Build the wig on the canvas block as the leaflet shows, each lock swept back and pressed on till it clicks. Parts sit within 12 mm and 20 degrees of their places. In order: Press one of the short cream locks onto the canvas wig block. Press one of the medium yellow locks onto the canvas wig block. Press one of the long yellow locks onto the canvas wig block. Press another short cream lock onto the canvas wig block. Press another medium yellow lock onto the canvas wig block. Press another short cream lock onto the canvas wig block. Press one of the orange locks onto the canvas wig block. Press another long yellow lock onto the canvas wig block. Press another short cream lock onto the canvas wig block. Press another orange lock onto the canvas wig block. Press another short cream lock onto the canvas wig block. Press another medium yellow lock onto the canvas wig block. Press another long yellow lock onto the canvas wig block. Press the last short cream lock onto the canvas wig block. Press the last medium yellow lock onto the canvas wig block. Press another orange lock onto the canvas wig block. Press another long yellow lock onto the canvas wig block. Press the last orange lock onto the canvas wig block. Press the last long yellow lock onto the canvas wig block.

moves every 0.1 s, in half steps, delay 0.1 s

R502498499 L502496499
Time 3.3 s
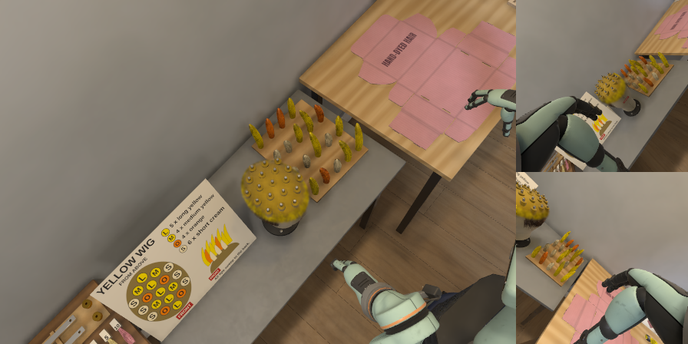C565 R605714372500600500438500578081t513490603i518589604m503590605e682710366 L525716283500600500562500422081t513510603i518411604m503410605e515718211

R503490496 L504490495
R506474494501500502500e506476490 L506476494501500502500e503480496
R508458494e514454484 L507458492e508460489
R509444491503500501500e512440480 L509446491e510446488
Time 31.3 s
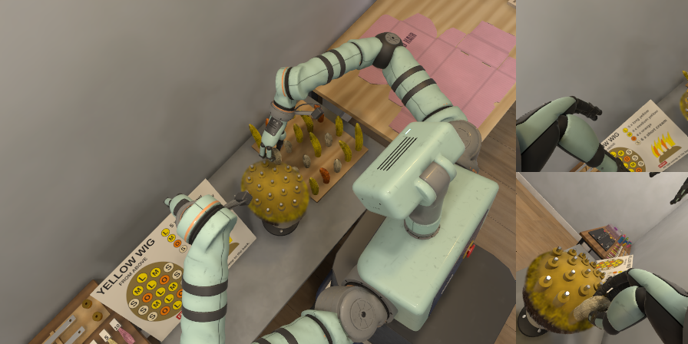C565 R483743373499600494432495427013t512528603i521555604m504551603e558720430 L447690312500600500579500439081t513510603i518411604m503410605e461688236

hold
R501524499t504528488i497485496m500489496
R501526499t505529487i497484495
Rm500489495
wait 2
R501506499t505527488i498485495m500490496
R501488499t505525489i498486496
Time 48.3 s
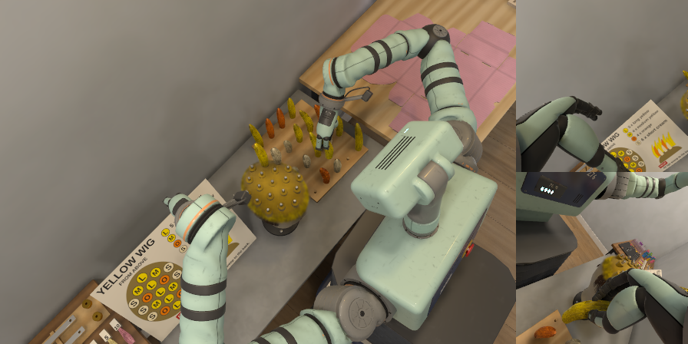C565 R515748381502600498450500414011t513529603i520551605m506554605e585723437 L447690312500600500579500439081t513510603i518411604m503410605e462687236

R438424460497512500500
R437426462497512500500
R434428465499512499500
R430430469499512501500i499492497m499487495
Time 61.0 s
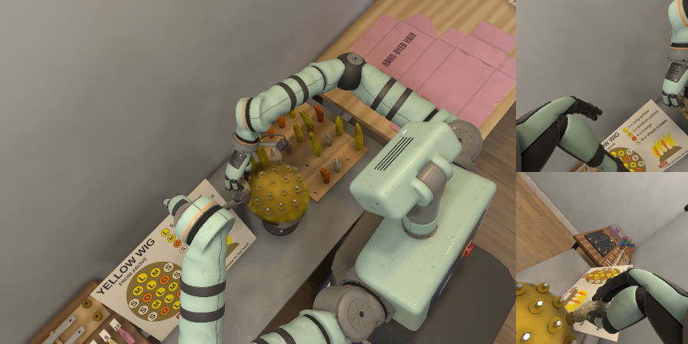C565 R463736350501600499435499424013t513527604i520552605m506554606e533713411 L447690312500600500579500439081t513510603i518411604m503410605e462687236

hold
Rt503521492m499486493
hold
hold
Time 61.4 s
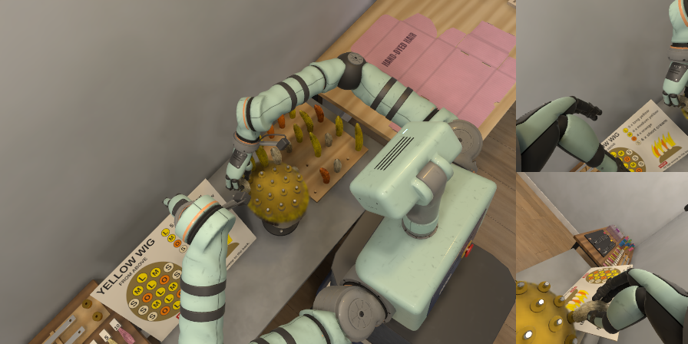C565 R463736350501600498435499424013t513527604i520552605m505553605e533713411 L447690312500600500579500439081t513510603i518411604m503410605e462687236

R503500500499504504500
R504504498496508507500
R506508500
R504508501499502501500
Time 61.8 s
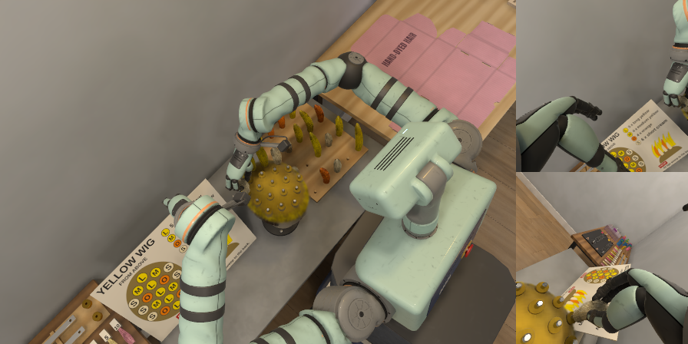C565 R463738350498600497432496427013t514527604i520552605m505553605e535715412 L447690312500600500579500439081t513510603i518411604m503410605e462687236

R503510500
R503510500
R503504500
Rt500514495i499495498m500489495
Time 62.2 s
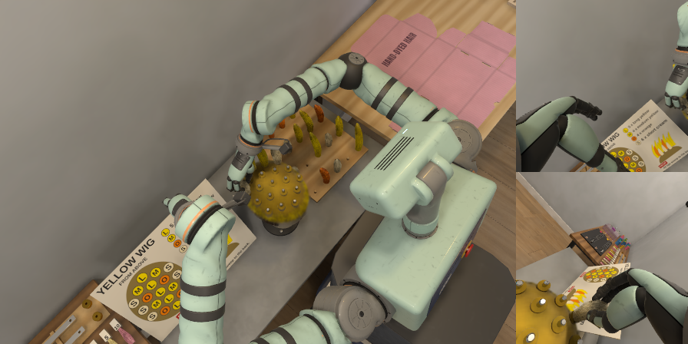C565 R463740350497600497432496427013t514527604i520552605m505553605e535716413 L447690312500600500579500439081t513510603i518411604m503410605e462687236

Rt500513495m500490495
hold
R503498500t500515495
R503506500
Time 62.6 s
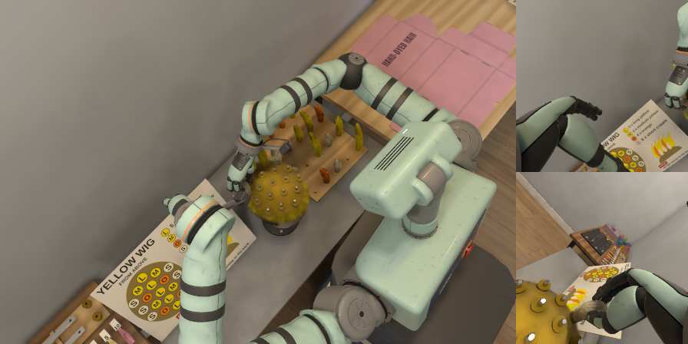C565 R463740350497600497432496427013t514526604i520552605m506553605e535716413 L447690312500600500579500439081t513510603i518411604m503410605e462687236

R503514500
R503516500
R504520501t501518494i499494498m499488495
R501526501t501520493i498493498m499487494
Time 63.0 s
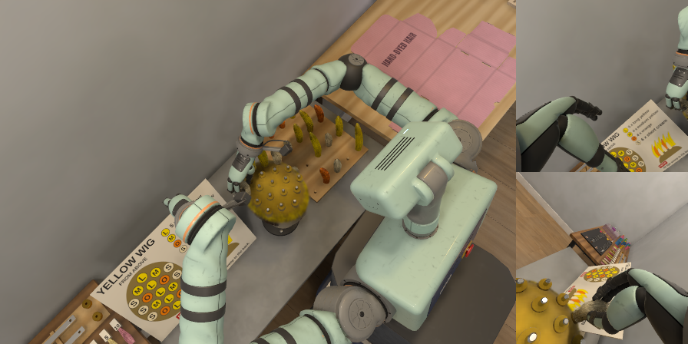C565 R463742350497600496432495427014t513526604i520552604m506554605e535718413 L447689311500600500579500439081t513510603i518411604m503410605e462687236

R501530501t502523491i498490497m499487495
R501530501
hold
hold
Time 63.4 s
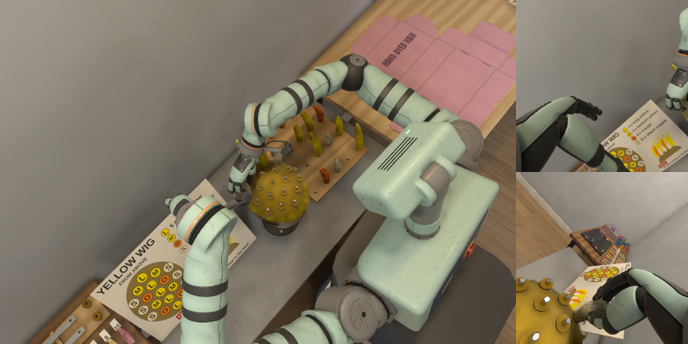C565 R464742350496600496432495427013t513527604i520552604m505554605e535718413 L447690312500600500579500439081t513510603i518411604m503410605e461688236

R499508501
R500492500
R500492500
R503492500
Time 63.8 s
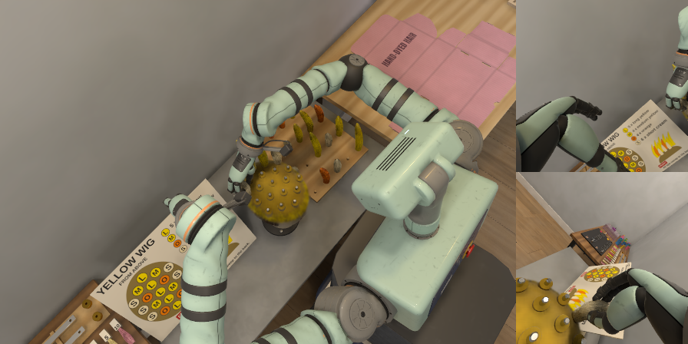C565 R463742350498600496432496427013t513527604i520551605m505553605e534717413 L447690312500600500579500439081t513510603i518411604m503410605e461688236

hold
R503494500
Rt501516494i499494498m499491496
Rt500506498i500498499m500497499
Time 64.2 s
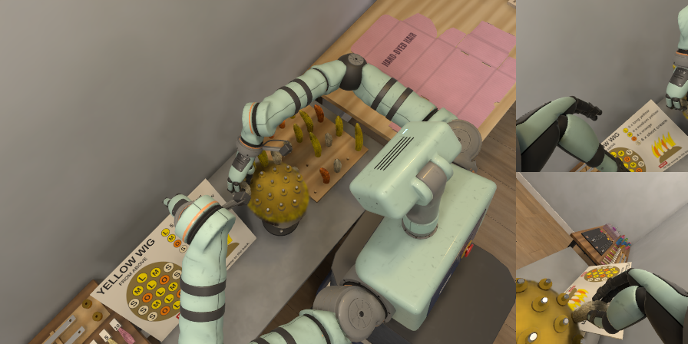C565 R463741350498600497432496427013t513527604i520552605m505554606e535717413 L447690312500600500579500439081t513510603i518411604m503410605e462687236

Rt500499500i500501500m500501500
Rt500499500i500501500m500501500
Rt500499500i500502500m500502500
Rt500499500i500502500
R506496500t500498500i500503500m500503500
R514492494t500498500
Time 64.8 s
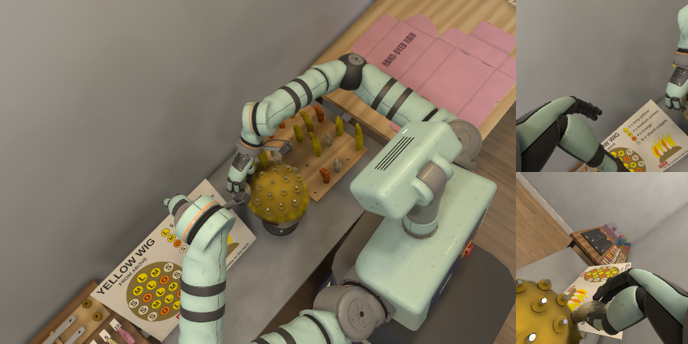C565 R463741350497600497432496427018t513524604i520554605m505556606e535717413 L447690312500600500579500439081t513510603i518411604m503410605e462687236

R527488490t500498500i500502500
R544484495t500498500
R561484506i500501500
R576490525500502500500i500501500
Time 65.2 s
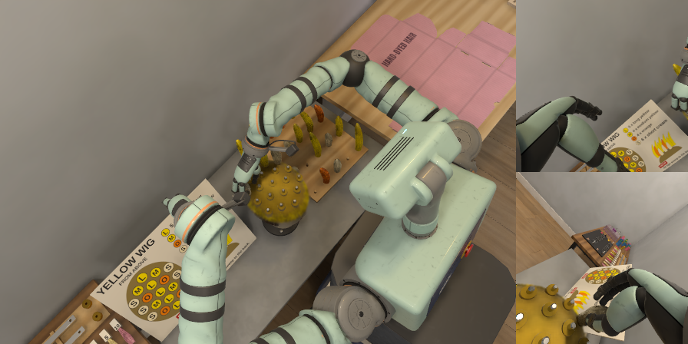C565 R470739349497600497432496427022t513522604i520556605m505558606e539714417 L447690311500600500579500439081t513510603i518411604m503410605e462687236

R583500546t500497500i500503500m500502499
R585508562500506497500
R581516569500508497500m500501500
R575524572500510497500
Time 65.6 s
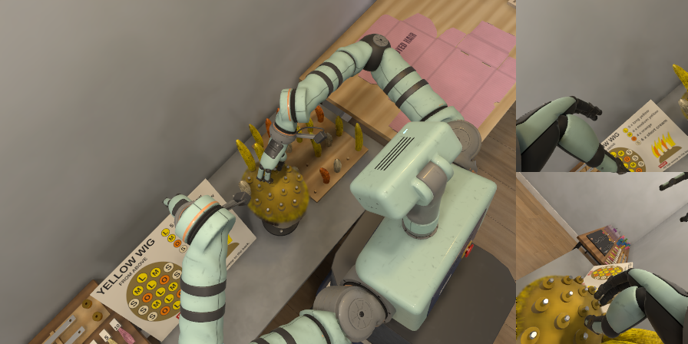C565 R487739360497600497429495430027t513520604i520559605m505560605e557716429 L447690312500600500579500439081t513510603i518411604m503410605e462687236

R570528575500512497500
R567532578501514496500
R565534579501516496500
R561538578503516497500
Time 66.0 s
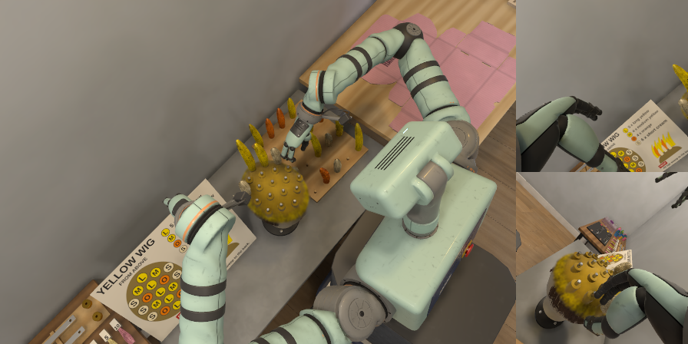C565 R501746377497600497423496437028t513519604i520559605m505559605e580719437 L447690312500600500579500439081t513510603i518411604m503410605e462688236

R558542578503516497500
R555544578500516497500
R553546578500516497500
R548548577503516497500
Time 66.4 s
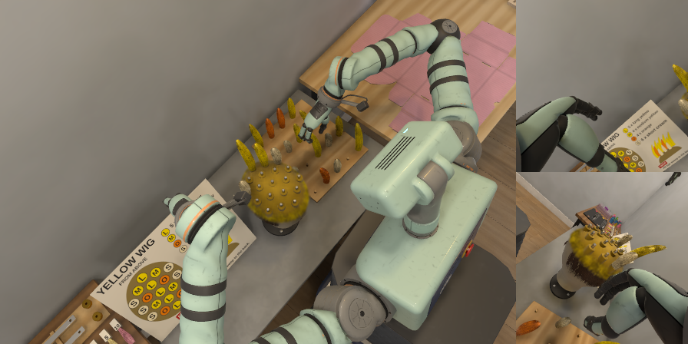C565 R513756395498600498415497447028t513519604i520559605m505559605e602721437 L447690312500600500579500439081t513510603i518411604m503410605e462688236

R547550575503516497500
R547552575501514499500
R545556574501514499500
R541558573501514499500
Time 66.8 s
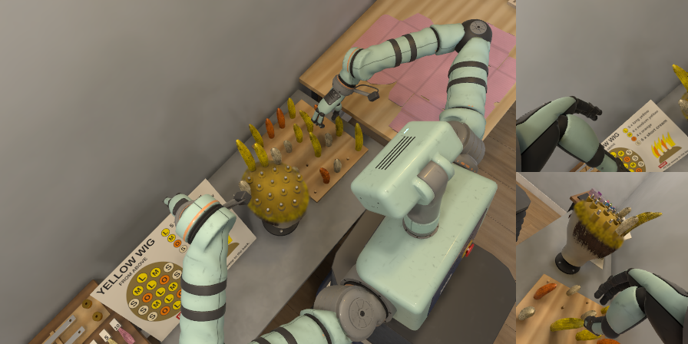C565 R523768412499600499410499457028t513519604i520559605m505559605e617719433 L447690312500600500579500439081t513510603i518411604m503410605e462688236

R538560570501512499500
R534560563501508499500
R529556553503506497500e504508498
R519544535
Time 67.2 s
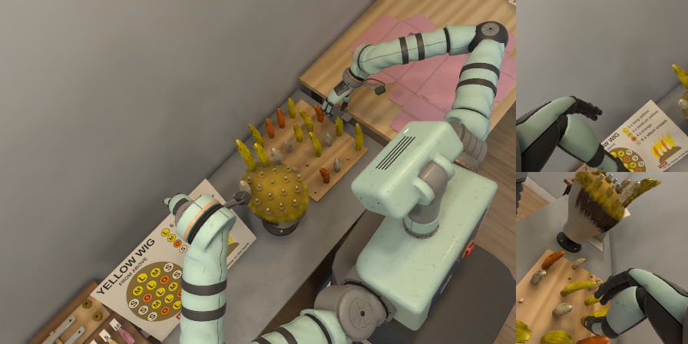C565 R530782427500600499407500464028t513519604i520559605m505559605e621720431 L447690312500600500579500439081t513510603i518411604m503410605e462687236

R510530518
R504514507501500501500
hold
hold
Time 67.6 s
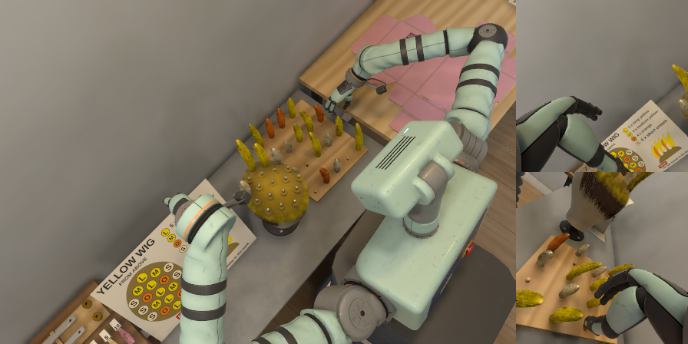C565 R532788431500600500406500465028t513519604i520559605m505559605e621721431 L447690312500600500579500439081t513510603i518411604m503410605e462687236

hold
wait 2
R498498496
R500496494
hold
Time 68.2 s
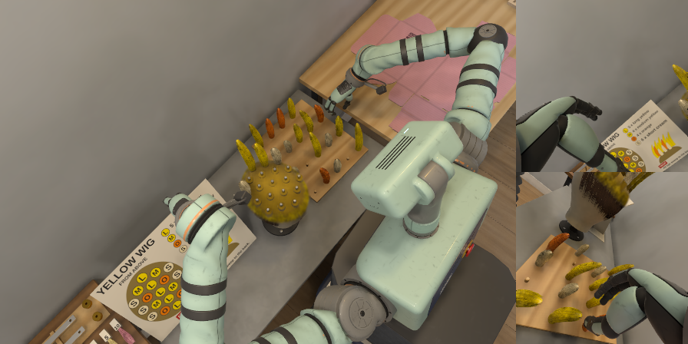C565 R532788431500600500406500465028t513519604i520559605m505559605e621721431 L447690312500600500579500439081t513510603i518411604m503410605e462687236

R500496497
hold
R501500499
R503510500
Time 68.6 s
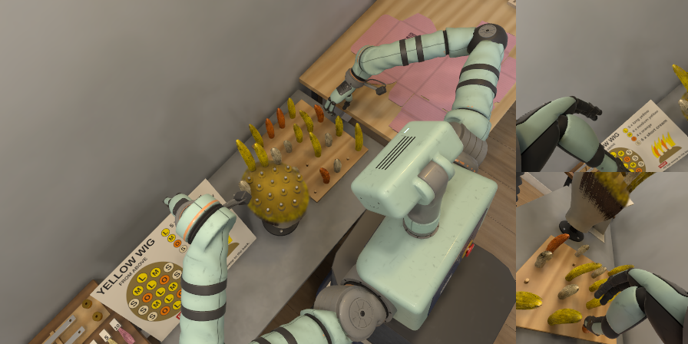C565 R532788431500600500406500465028t513519604i520559605m505559605e621722431 L447690312500600500579500439081t513510603i518411604m503410605e462687236

R504524498500502500500
R506546497500504500500
R506562494500506500500t500502501i500499501m500497500
R505558491t500501500i500501500m500499499
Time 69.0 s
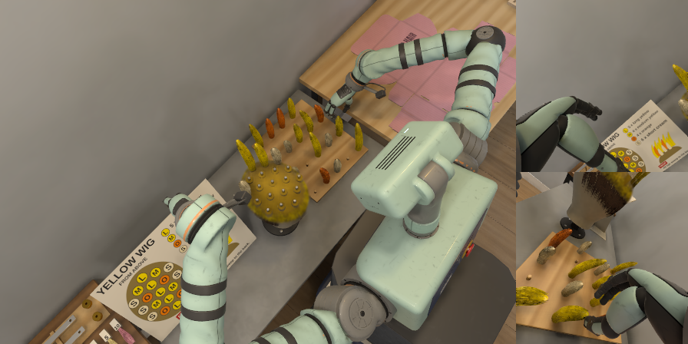C565 R532796431500600500406500467027t513519604i520559605m505559605e621727432 L447690312500600500579500439081t513510603i518411604m503410605e462687236

R507544487t500509498i499496499m500495498
R505524489t500501500i500499500m500499500
R503506494t500508498i500496499m500496499
Rt501515496i499493499m500493498
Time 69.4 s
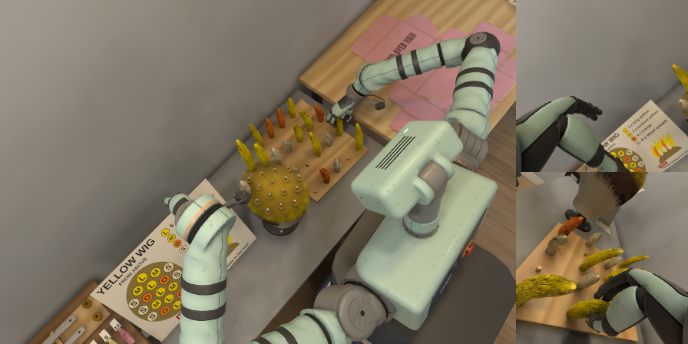C565 R533805429500600500405500468020t513524604i520557605m505556605e620730432 L447690312500600500579500439081t513510603i518411604m503410605e462687236

Rt500501501i500498501m500498501
Rt499497501i500502501m500501501
Rt500506498i500498499m500496498
Rt502517493i499493497m499492496
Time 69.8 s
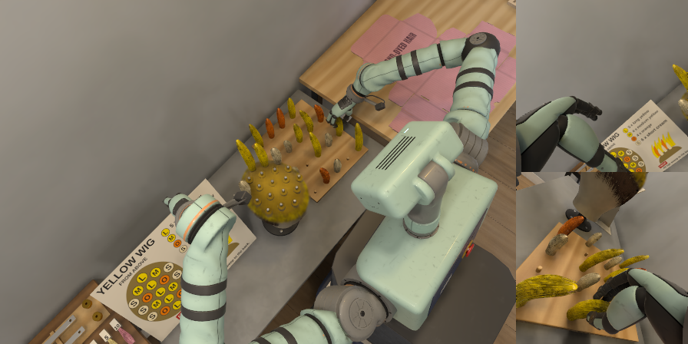C565 R533804429500600500405500468018t513525604i520556605m505555605e620730432 L447690312500600500579500439081t513510603i518411604m503410605e462687236

R500496497t502521492i499491497m499491496
R500484497t502518493
R500466497t500512496i499494499m500492497
R497444489t500511496i499495499
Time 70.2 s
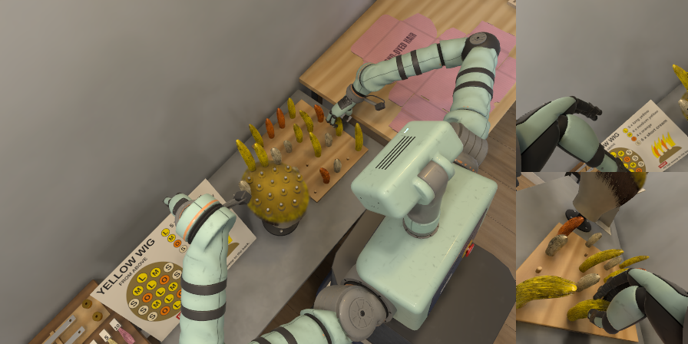C565 R533803429500600500405500468012t514529603i520554604m504554604e621728432 L447690312500600500579500439081t513510603i518411604m503410605e462687236

R494426478
R488414466500498500500t500512496
R482408455500494500500t500515495i499493498m500491497
R478408448499490499500t501517494i499492498m500490496
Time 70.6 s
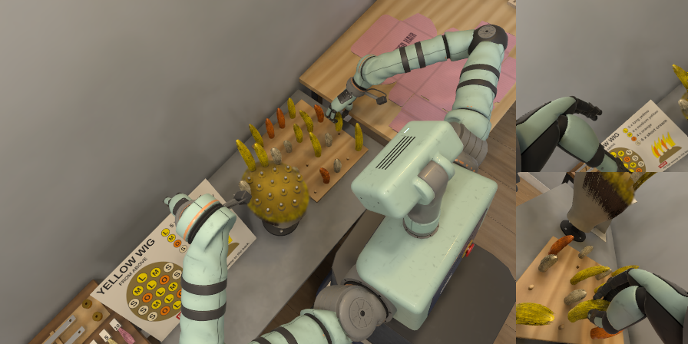C565 R531786423500600500406500467013t514529603i519554605m505554604e621719431 L447689312500600500579500439081t513510603i518411604m503410605e462687236

R473410444499488499500t501518493m500489496
R468414441497488500500t501519492i499491497m500487495
R468418438497486500500i499490497
R465422436497484500500
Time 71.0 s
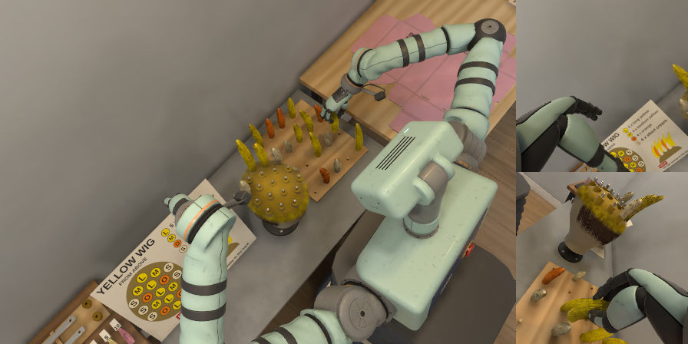C565 R525767411501600499409501459012t514529603i519553605m505554605e616717433 L447690312500600500579500439081t513510603i518411604m503410605e462687236

R460424434497484500500e435498521
R458426434497484500500e425496520
R455428432497482500500t500518493i499493498m500488495
R452432432497482500500t500515494i499494498m500489495
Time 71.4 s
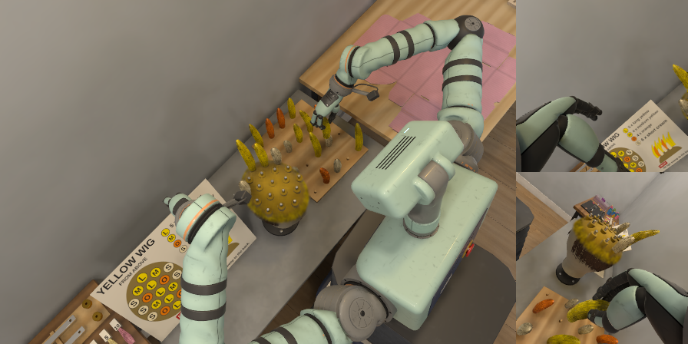C565 R516751396502600498415501448012t514529603i520552605m505554605e599717436 L447690312500600500579500439081t513510603i518411604m503410605e462687236

R448434433499484501500t500513495i499495498m500490496
R445436433499484501500
R443438432497484500500t500515495
R439444433497484500500t501517494i499494498m499489495
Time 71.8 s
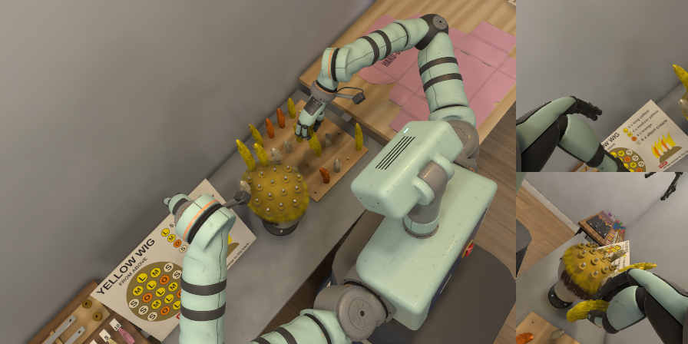C565 R504737381502600498422500437012t513528603i520552605m506554605e577713435 L447690312500600500579500439081t513510603i518411604m503410605e462687236

R435448435499484501500t501520492i499493497m499488494
R429452438499486501500t501521491i499492497m499487494
R424458441499488501500i499492498
R417468448499490501500i499493498
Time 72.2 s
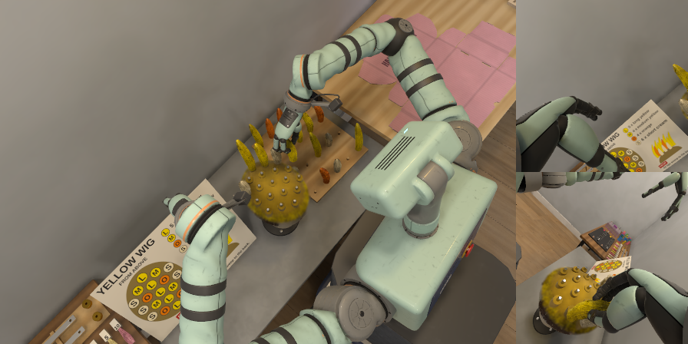C565 R489726367504600497430500428012t513529603i520552604m505554605e554707426 L447690312500600500579500439081t513510603i518411604m503410605e462687236

R411480457499490501500
R415502474
R423520490499498504500
R445530505
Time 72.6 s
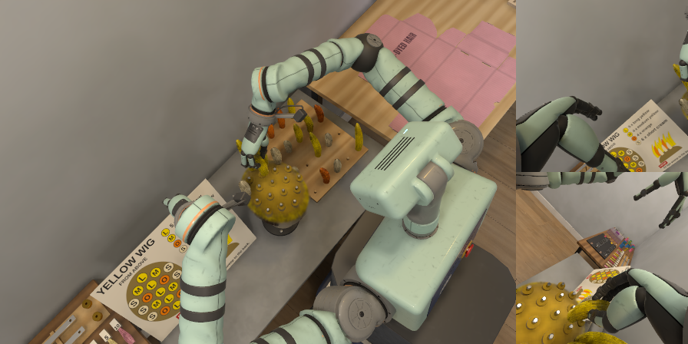C565 R470725358505600497435501424011t513529603i520552604m505554605e538707414 L447690311500600500579500439081t513510603i518411604m503410605e462687236

R469530515
R488518513
Rt500514495i499496499m499489495
Rt500513495i499497499
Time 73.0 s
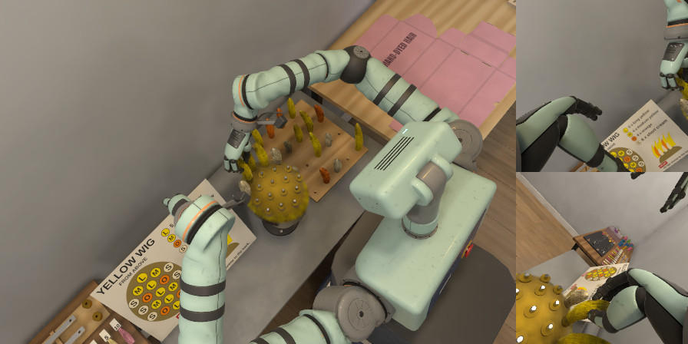C565 R464730359503600496435499424011t513529603i520552604m505554605e536710413 L447690312500600500579500439081t513510603i518411604m503410605e462687236

hold
hold
hold
R504498504
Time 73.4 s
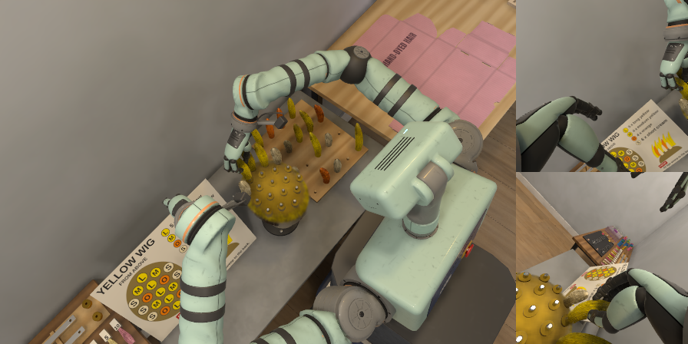C565 R464730359503600496435499424012t513529603i520552605m504554605e536710413 L447690311500600500579500439081t513510603i518411604m503410605e462687236

hold
R506498503
hold
hold
